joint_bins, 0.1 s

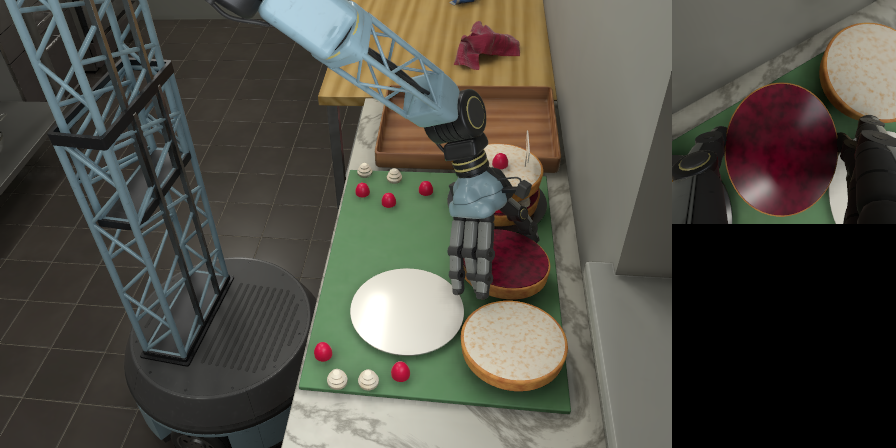R joints 47 91 43 90 48 -44 13, 785 -225 67, 39 -25 -89, -50 -87 3, 140, tips 0 -85 178, 30 104 173, 0 79 181, -30 99 174. Torso joints 908. Camera 791 -1129 955, -25 70 -67, 96 26 -8

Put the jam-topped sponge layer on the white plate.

128 128 128 128 128 128 128 206 128 128 128 128 128 128 128 128 128 128 127 128 128
